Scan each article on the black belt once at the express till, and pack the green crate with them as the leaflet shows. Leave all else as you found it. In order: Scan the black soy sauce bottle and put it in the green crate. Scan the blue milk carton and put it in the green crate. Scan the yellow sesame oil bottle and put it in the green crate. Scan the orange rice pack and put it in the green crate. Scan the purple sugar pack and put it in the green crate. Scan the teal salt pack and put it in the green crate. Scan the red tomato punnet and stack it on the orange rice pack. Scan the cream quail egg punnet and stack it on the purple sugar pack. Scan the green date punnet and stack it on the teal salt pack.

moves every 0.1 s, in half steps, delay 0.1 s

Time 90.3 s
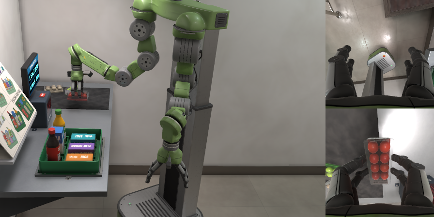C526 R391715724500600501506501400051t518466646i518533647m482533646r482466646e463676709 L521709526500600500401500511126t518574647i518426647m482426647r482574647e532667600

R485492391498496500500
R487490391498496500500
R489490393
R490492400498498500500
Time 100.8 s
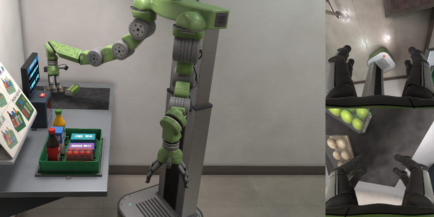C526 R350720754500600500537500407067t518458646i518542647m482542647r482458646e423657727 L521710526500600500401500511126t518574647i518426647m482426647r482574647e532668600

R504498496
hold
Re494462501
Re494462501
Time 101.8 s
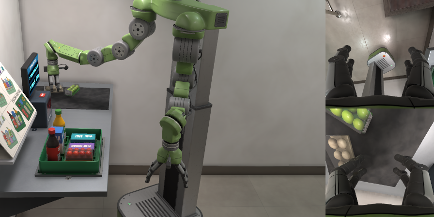C526 R350720755499600501537501407067t518458646i518542647m482542647r482458646e422657728 L521710528500600501401500511126t518574647i518426647m482426647r482574647e532668601

B489454500
B488451499
B489454499
R502496496500500500500 B491463500
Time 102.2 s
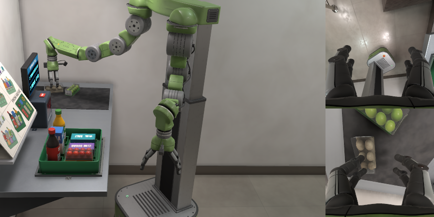C526 R343721776500600500536500407067t518458646i518542647m482542647r482458646e417657746 L514709549500600500401501511126t518574647i518426647m482426647r482574647e526667619

R505492489 B495476500
hold
hold
hold
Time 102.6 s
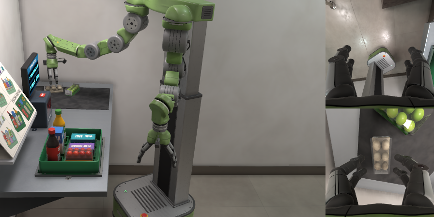C526 R340721784500600500536500407067t518458646i518542647m482542647r482458646e413657756 L511709557501600500401501511126t518574647i518426647m482426647r482574647e522668629

hold
hold
hold
hold
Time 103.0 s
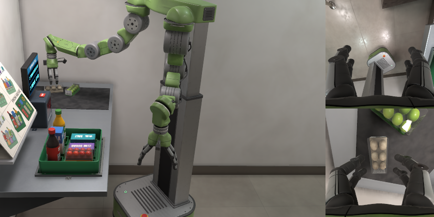C526 R341720783500600500536500407067t518458646i518542647m482542647r482458646e413657756 L512710556500600500401500511126t518574647i518426647m482426647r482574647e523668629

hold
hold
hold
R504498500
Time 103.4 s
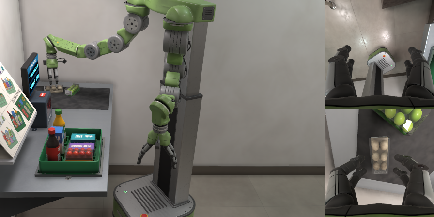C526 R340720783500600500536500407067t518458646i518542647m482542647r482458646e413657756 L511710556500600500401500511126t518574647i518426647m482426647r482574647e522668630

R502512500
R502524500
R502534498
R502538498t500503500i500497500m500497500r500503500
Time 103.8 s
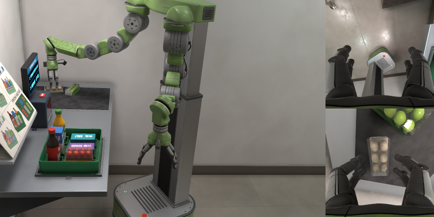C526 R341724783500600500536500407067t518458646i518542647m482542647r482458646e413657756 L511709556500600500401500511126t518574647i518426647m482426647r482574647e523668629

R502536498i500496500m500495500r500505500
R502526500t500507500i500490499m500490499r500510499
R502512500t500501500i500498500m500498500r500502500
Ri500501500m500501500r500499500
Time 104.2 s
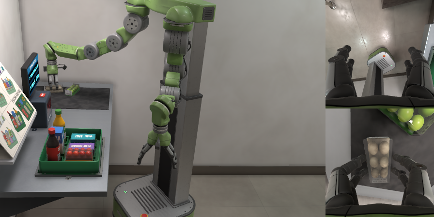C526 R340731783500600500536500407057t518463646i518536646m482536646r482464646e412658756 L511710556500600500401500511126t518574647i518426647m482426647r482574647e523668629

Rt500498500
Rt500503500i500497500m500497500r500503500
Rt500505500i500495500m500495500r500505500
hold
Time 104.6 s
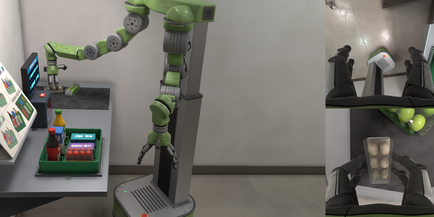C526 R340731783500600500536500407058t518463646i518537647m482536646r482463646e412658756 L511710556500600500401500511126t518574647i518426647m482426647r482574647e523668630

Rt500505500i500495500m500499500r500505500
Rt500502500i500497500m500497500r500503500
Rt500505500i500491499m500491499r500508499
Rt500508498i500486497m500485497r500513497
Rt500509498i500485497m500485497r500514497
hold
Ri500487497
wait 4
R502498502
hold
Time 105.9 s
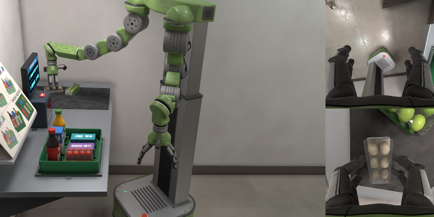C526 R340731783500600500536500407051t518466646i518533647m482533646r482466646e412658756 L511710556500600500401500511126t518574647i518426647m482426647r482574647e523668630

R504496502
hold
hold
R502480496
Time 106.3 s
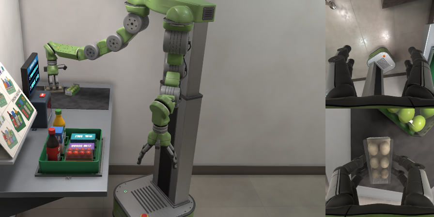C526 R341731783500600500536500407051t518466646i518533647m482533646r482466646e413658757 L511710556500600500401500511126t518574647i518426647m482426647r482574647e523668630

R503462488500502500500
R508450461500506500500
R515448430500508500500
R523454409500510500500
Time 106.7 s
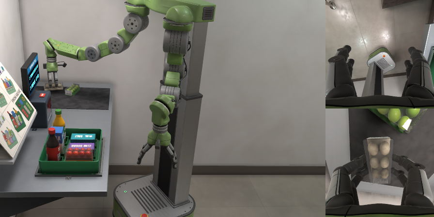C526 R341724778500600500534500406051t518466646i518533646m482533646r482466646e414660754 L511709556500600500401501511126t518574647i518426647m482426647r482574647e523668630

R530464398500510498500
R542474397500508498500
R550480398500506498500
R558486402498506498500
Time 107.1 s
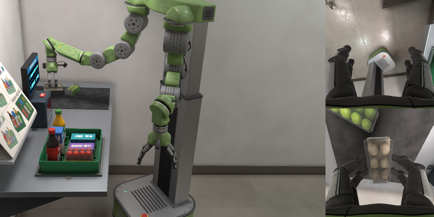C526 R348717757499600501528501404051t518466646i518533646m482533646r482466646e422666744 L511710556501600500401501511126t518574647i518426647m482426647r482574647e523668630

R561488403498506498500
R561490405498506498500
R561492403498506498500
R563494403500506498500
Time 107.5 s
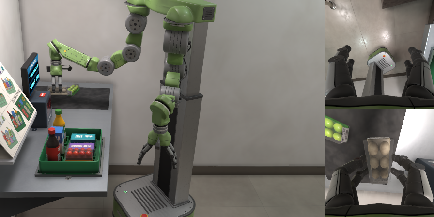C526 R361714737499600500523501403051t518466646i518533646m482533646r482466646e434672736 L511710556500600500401500511126t518574647i518426647m482426647r482574647e523668630

R563496403500506498500
R559496404498506498500e542502474 Le500502500
R556496402498506498500
R554494400500506498500
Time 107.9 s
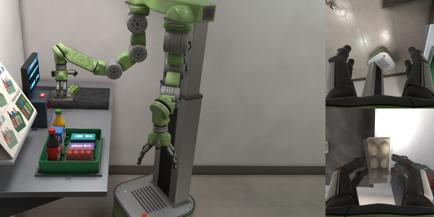C526 R373713716499600500519501402051t518466646i518533646m482533646r482466646e445675729 L511710556500600500401500511126t518574647i518426647m482426647r482574647e522668629

R550496400500508498500
R546496399498510498500
R541496403498508498500
R530496423498506498500
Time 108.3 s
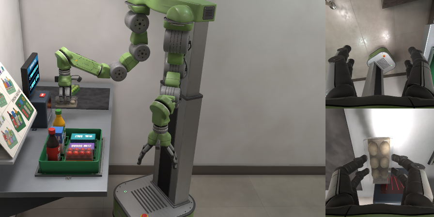C526 R383713695499600501513501401051t518466646i518533646m482533646r482466646e450676724 L511710556500600500401500511126t518574647i518426647m482426647r482574647e523668629

R521496446
R511498473498502500500
hold
hold
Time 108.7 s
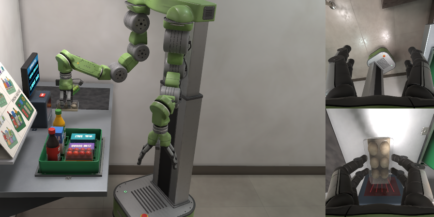C526 R387712685500600501510501401051t518466646i518533646m482533646r482466646e450676720 L511710556500600500401500511126t518574647i518426647m482426647r482574647e522668629

hold
hold
hold
R498498502
hold
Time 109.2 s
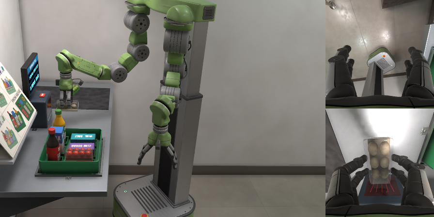C526 R387712685500600500510500401051t518466646i518533646m482533646r482466646e450676720 L511710556500600500401500511126t518574647i518426647m482426647r482574647e523668629

R500500504
hold
hold
R513494485
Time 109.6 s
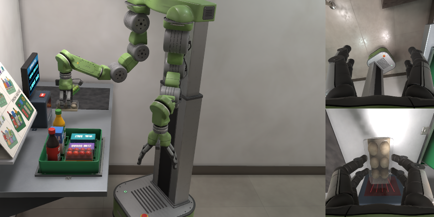C526 R386712685500600500510500401051t518466646i518533646m482533646r482466646e450676720 L511710556500600500401500511126t518574647i518426647m482426647r482574647e523668629

R526492463500498500500e507488489 Le500502500
R542488437500494500500
R554486420500492500500
R561486409500492500500
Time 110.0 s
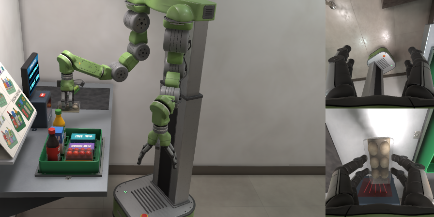C526 R391711678500600500512500401051t518466646i518533646m482533646r482466646e451674718 L511709556500600500401500511126t518574647i518426647m482426647r482574647e523668629

R563484405498492498500
R561484405498494498500
R559486404498494498500
R556486402498494500500
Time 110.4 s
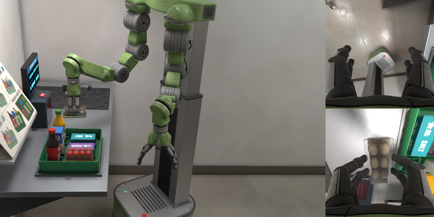C526 R404708658500600501517501402051t518466646i518533646m482533646r482466646e453673711 L512710556500600500401500511126t518574647i518426647m482426647r482574647e522668629

R552486400
R546488397498502500500
R538490396498506498500
R531494392498508498500
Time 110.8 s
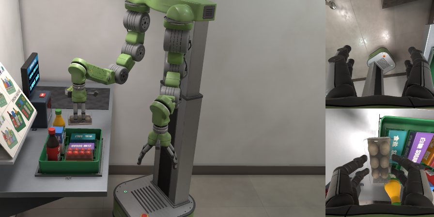C526 R415706636499600501519501402051t518466646i518533646m482533646r482466646e452670697 L512710556500600500401500511126t518574647i518426647m482426647r482574647e523668629

R525500391498510500500
R520512398498510500500
R515522410496508500500
R510532441496506500500
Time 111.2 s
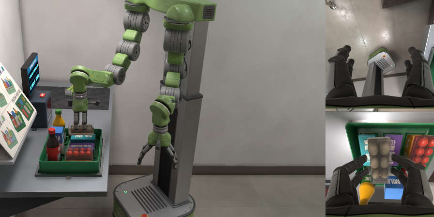C526 R421707613500600502513502401051t518466646i518533646m482533646r482466646e451664680 L511710556500600500401500511126t518574647i518426647m482426647r482574647e523668630

R505534471
R501522492
hold
hold
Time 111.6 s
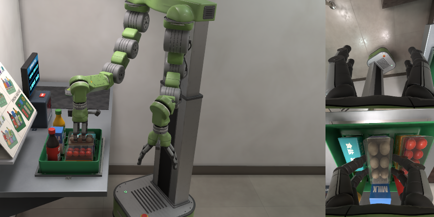C526 R422714604500600502510501401051t518466646i518533646m482533646r482466646e450660674 L512710556500600500401500511126t518574647i518426647m482426647r482574647e523668630

hold
R500500504498500500500
hold
R500502502
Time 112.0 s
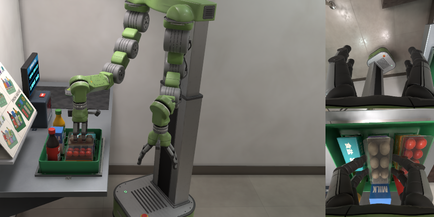C526 R422714604500600500510500401051t518466646i518533646m482533646r482466646e451660675 L512710556500600500401500511126t518574647i518426647m482426647r482574647e523668630

R500510500
R500516498
R502520500
R502514502
